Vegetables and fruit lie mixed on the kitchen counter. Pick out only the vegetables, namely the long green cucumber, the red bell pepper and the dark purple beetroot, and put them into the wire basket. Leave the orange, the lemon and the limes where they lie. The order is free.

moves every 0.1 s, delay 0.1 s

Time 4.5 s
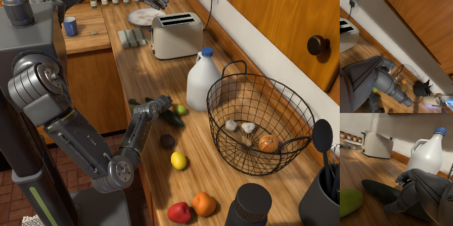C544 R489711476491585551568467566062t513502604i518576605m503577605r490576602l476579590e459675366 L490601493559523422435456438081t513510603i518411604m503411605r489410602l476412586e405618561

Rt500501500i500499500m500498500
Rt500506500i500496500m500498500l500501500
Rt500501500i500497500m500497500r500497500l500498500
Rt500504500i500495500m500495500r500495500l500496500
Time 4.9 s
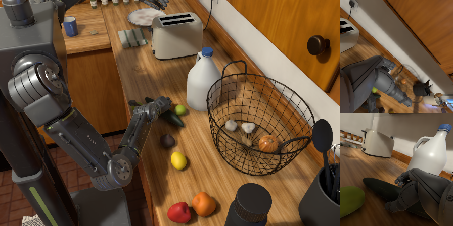C544 R488713477491585551568467566055t513506605i518574605m504575605r490575602l477575592e458675367 L489601493559523422435456438081t513510603i518411604m503411605r489410602l476412586e405618561

Rt500504500i500495500m500495500r500495500
Ri500495500m500495500r500495500l500496500
Rt500504500i500495500m500495500r500495500l500496500
Rt500504500i500495500m500495500r500495500l500496500
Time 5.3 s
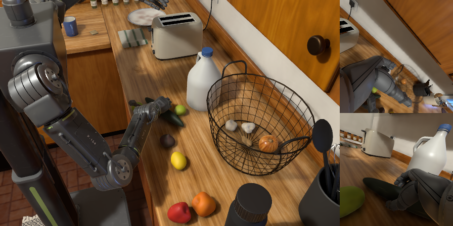C544 R488713477491585551568467566045t513511605i517568605m504570605r490570602l477570592e458675367 L490601493559523422435456438081t513510603i518411604m503411605r489410602l476412586e405618561

Ri500495500m500495500r500495500l500496500
Rt500504500i500495500m500495500r500495500l500496500
Rt500504500i500495500m500495500r500495500l500496500
Rt500504500i500495500m500495500r500498500l500496500
